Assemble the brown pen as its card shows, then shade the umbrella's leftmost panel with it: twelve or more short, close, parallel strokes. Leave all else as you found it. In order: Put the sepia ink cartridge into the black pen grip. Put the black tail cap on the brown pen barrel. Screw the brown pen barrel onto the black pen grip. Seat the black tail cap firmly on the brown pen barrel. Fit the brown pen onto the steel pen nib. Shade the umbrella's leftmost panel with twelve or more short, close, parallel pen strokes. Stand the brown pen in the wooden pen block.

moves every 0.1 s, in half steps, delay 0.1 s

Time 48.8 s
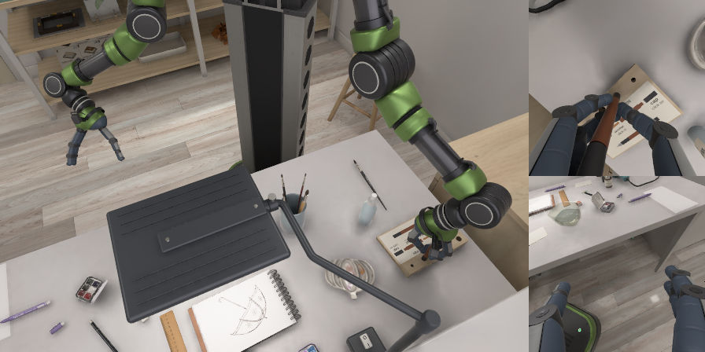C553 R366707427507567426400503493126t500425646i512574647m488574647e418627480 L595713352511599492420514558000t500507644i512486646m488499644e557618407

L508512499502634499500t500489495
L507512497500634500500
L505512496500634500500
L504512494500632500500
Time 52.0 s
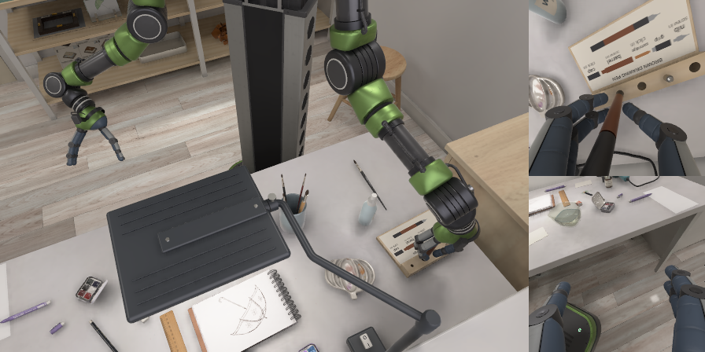C553 R367707427507567426400503493126t500425646i512574647m488574647e418627480 L596712350487599496595514527017t500517645i512482646m488485646e546623417

L503498507502368499500
L501498508502368499500
L499498509503370501500
L497500510501370502500
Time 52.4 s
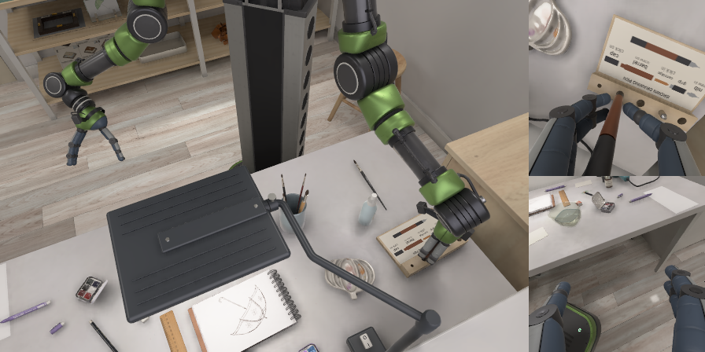C553 R367707427507567426400503493126t500425646i512574647m488574647e418627480 L597712351494599488548513587016t500517645i512483646m488484646e550621410

L497500508501370502500
L496500506501370502500
L496498506503370501500
L493498505503368501500
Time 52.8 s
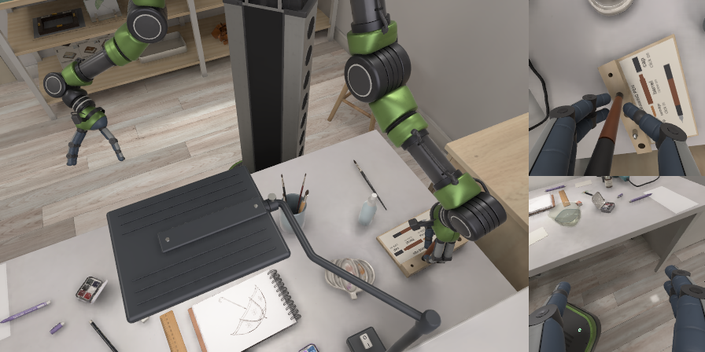C553 R367707427507567426400503493126t500425646i512574647m488574647e418627480 L596712351503599487473514595016t500517645i512483646m488484646e555618407

L493498505501368502500
L493500505501368502500
L493500503501370502500
L494500500501370502500
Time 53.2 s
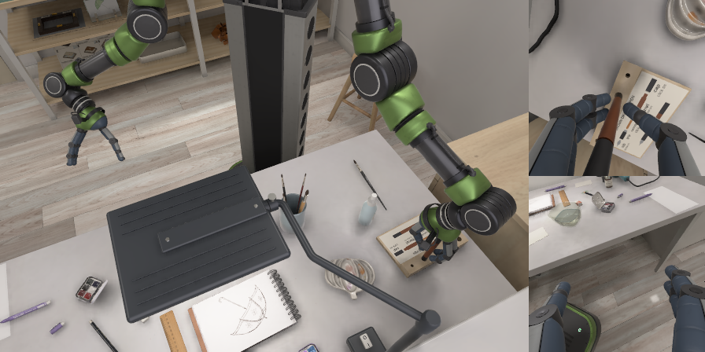C553 R367707427507567426400503493126t500425646i512574647m488574647e418627480 L595712352511599492418513556016t500517645i512483646m488484646e556619409

L495498498498370501500
L495500498498368501500
L494500496499368503500
L496500495499370503500
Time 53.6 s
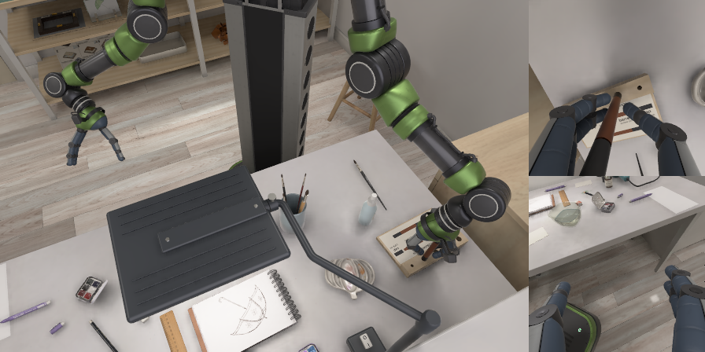C553 R367707427507567426400503493126t500425646i512574647m488574647e418627480 L594712351512599503405513473016t500517645i512483646m488484646e553621415

L498498494499370503500
L500498496500370500500
L500500496500368500500
L502500495498368501500
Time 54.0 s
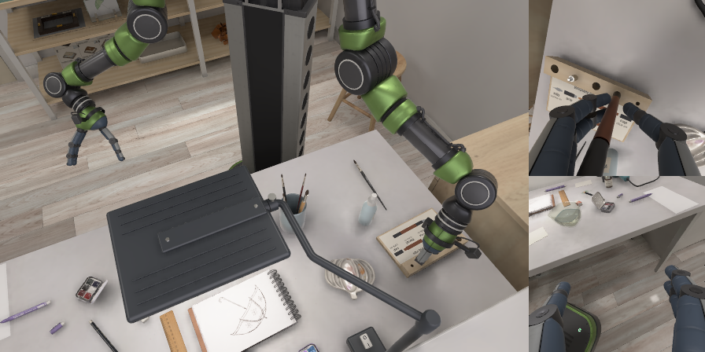C553 R367707427507567426400503493126t500425646i512574647m488574647e418627480 L594712350507599511443513419016t500517645i512483646m488484646e548624421

L503500497498370501500
L503500497497376499500
L505502496497388499500
L503504497497412499500t500496500i500505500m500504500
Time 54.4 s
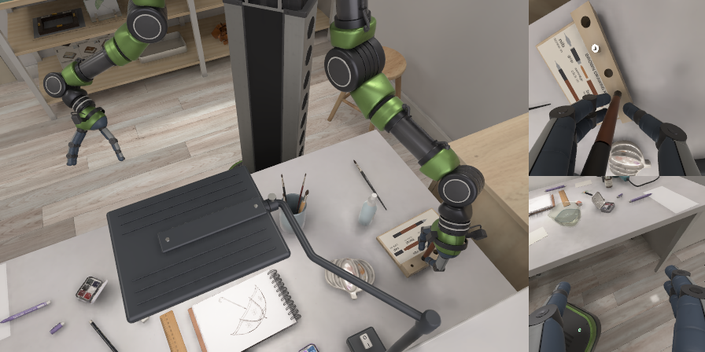C553 R367707427507567426400503493126t500425646i512574647m488574647e418627480 L595713350498599513516513402016t500517645i512483646m488484646e544625424

L501504497498448501500
Lt500496500
Lt500496500i500499500m500504500
Lt500496501m500504501
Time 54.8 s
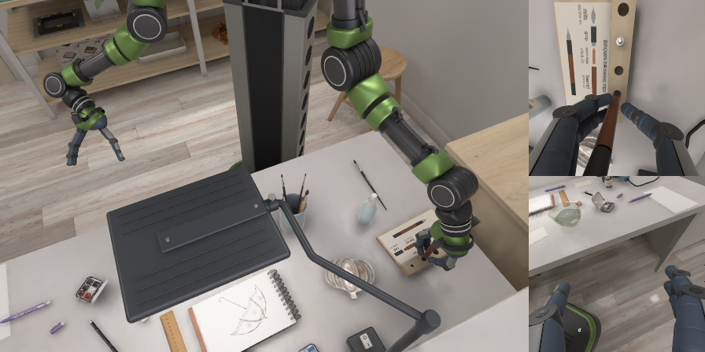C553 R367707427507567426400503493126t500425646i512574647m488574647e418627480 L595713349494599511545512411009t500513645i512486647m488488646e543625424

Lt500496501
Lt500495500m500504500
Lt500495500m500506500
Lt500496498i500504499m500503499
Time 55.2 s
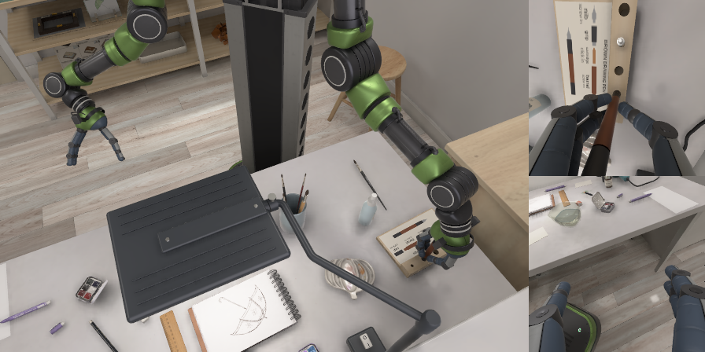C553 R367707427507567426400503493126t500425646i512574647m488574647e418627480 L595713349494599511545512411004t500509646i512484647m488492647e543625424

Lt500492495i500509497m500505497
Lt500488493i500512495m500507495
Li500511496
L499502503500500500500i500511496m500505498
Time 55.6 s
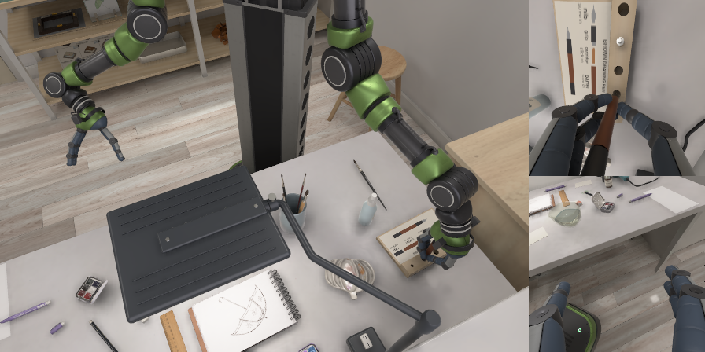C553 R367707427507567426400503493126t500425646i512574647m488574647e418627480 L595713349494599510545512411000t500507645i512485646m488498644e543625424

L499506503
L498510505500512500500
L496514506500536500500
L495516508501566502500
L493516509503594501500
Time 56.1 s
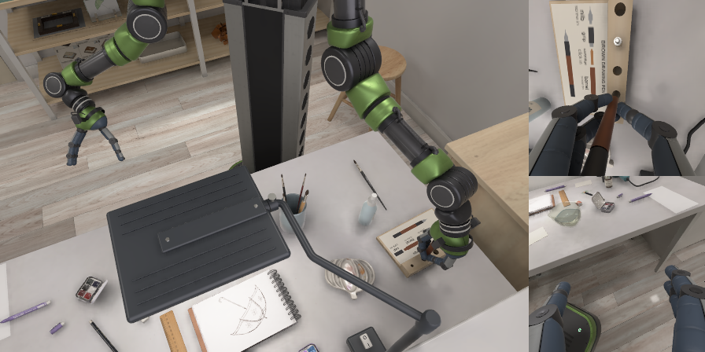C553 R367707427507567426400503493126t500425646i512574647m488574647e418627480 L595713349496599511534511407000t500507644i512485646m488498644e544625424

L493516509503614501500
L494516511500626500500
L494514511499632503500
L496514512499634503500
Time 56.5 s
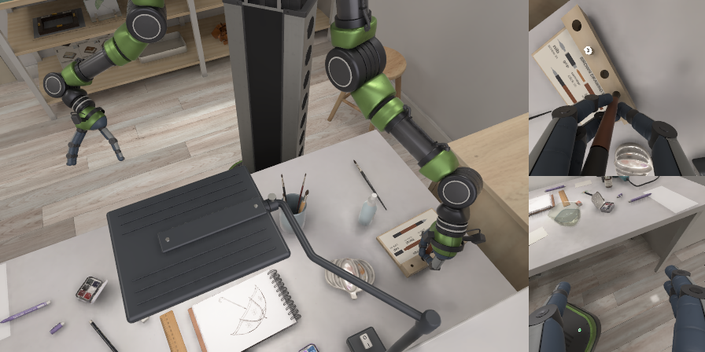C553 R366707427507567426400503493126t500425646i512574647m488574647e418627480 L594714350505599512470513406000t500507644i512486646m488499644e547624421

L496514512501634502500
L499514513501634502500
L502514512501632502500
L504514511501632502500
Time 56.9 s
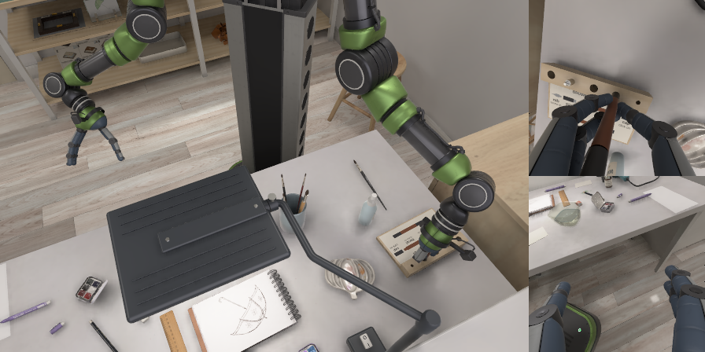C553 R366707427507567426400503493126t500425646i512574647m488574647e418627480 L594714351512599505412513455000t500507644i512486646m488499643e553622415

L505514509501632502500
L507514508501634502500
L508514505500634500500
L508514503500634500500
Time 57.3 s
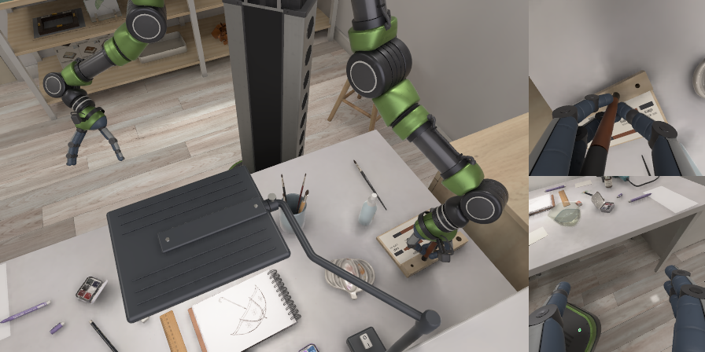C553 R366707427507566426400503493126t500425646i512574647m488574647e418627480 L594714352512599495406513530000t500507644i512486646m488500643e556619409

L509514501500632500500
L508514499502632499500
L507514497502634499500
L507514495500634500500
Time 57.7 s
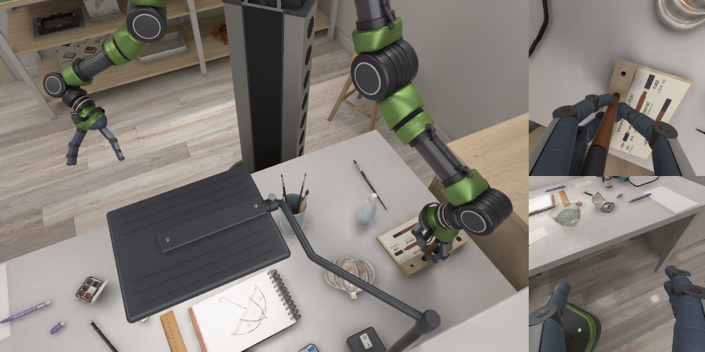C553 R367707427507566426400503493126t500425646i512574647m488574647e418627480 L596714353505599488463513592000t500507644i512487646m488500643e556617406

L506514493500634500500
L504514494500634500500
L502514493500634500500
L499514492500634500500t500488495
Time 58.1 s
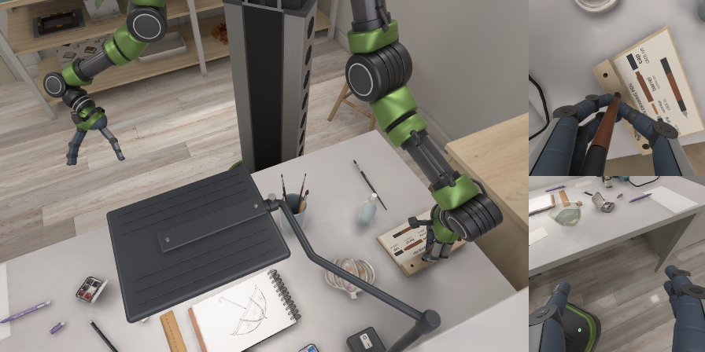C553 R367707427507567426400503493126t500425646i512574647m488574647e418627480 L597714352496599487530513594000t500508645i512487646m488501643e552619408

L497514493500632500500
L495514493500632500500
L495514493500634500500
L493514494500634500500
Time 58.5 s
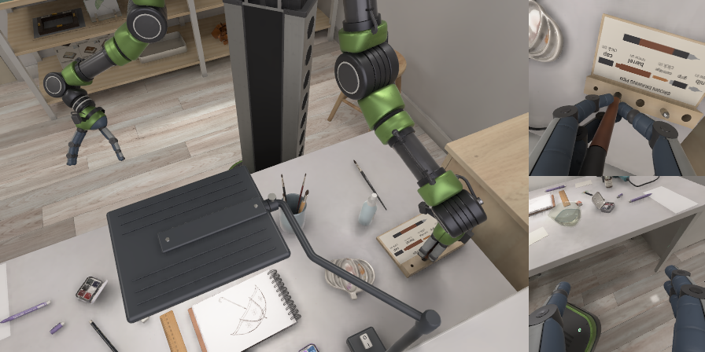C553 R367707427507567426400503493126t500425646i512574647m488574647e418627480 L597714350488599494588513546000t500508645i512487646m488501643e547622414

L492514495498634501500i500509497
L490514497498632501500
L489514500497628499500
L490514502497616499500
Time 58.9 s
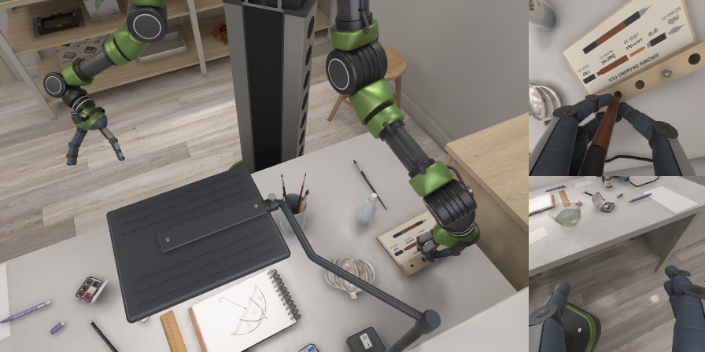C553 R367707427507567426400503493126t500425646i512574647m488574647e418627480 L596714349487599504594513470000t500508645i512487646m488501643e544625421

L493514503497592499500
L495514504498556501500
hold
L495514504501510502500i500511496
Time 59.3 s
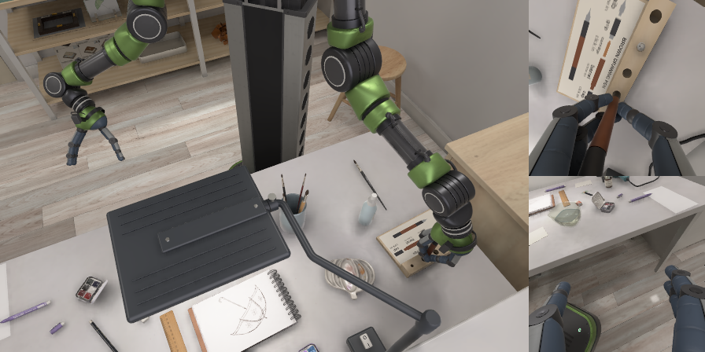C553 R367707427507567426400503493126t500425646i512574647m488574647e418627480 L596714349492599508569511429000t500507645i512486647m488500643e543625423

hold
hold
L494520507
L495524508
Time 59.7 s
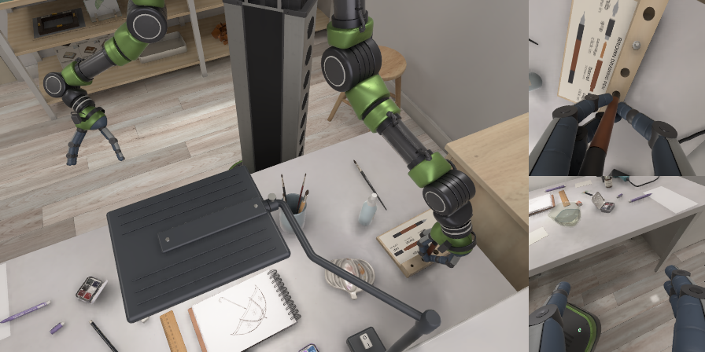C553 R367707427507567426400503493126t500425646i512574647m488574647e418627480 L596714349492599508567511427000t500507645i512486647m488500643e543625423

L493528509
L492532512
hold
L492532512
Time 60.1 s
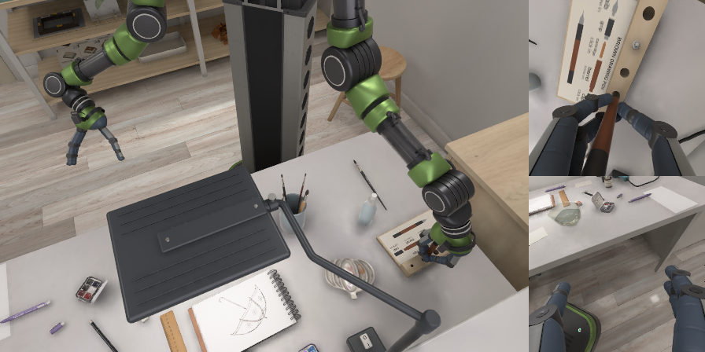C553 R366707427507566426400503493126t500425646i512574647m488574647e418627480 L596714349493599507567510427000t500507645i512486647m488500643e543625423

hold
hold
L493522509
L494514507
L495504504
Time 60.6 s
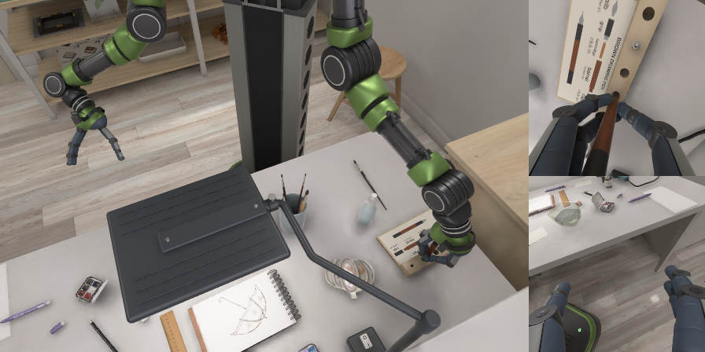C553 R366707427507566426400503493126t500425646i512574647m488574647e418627480 L596714349493599507567511427000t500507645i512486646m488500643e543625423

L497494503
L497478503
L497460503501498502500
L501440504500486500500
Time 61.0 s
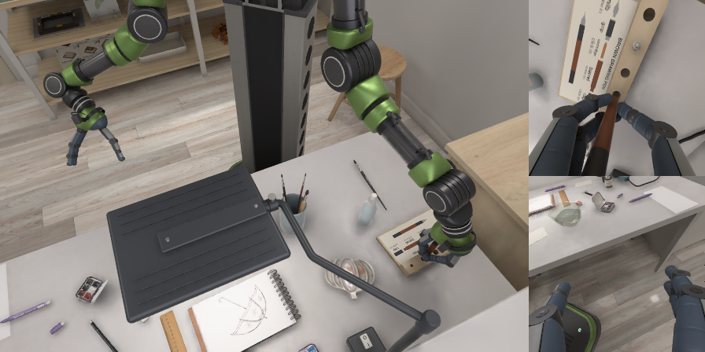C553 R367707427507567426400503493126t500425646i512574647m488574647e418627480 L595712349491599509567512427000t500507645i512486647m488500643e542626425

L505434507500468500500
L510452509501436502500
L516474509501408502500
L519492510501390502500
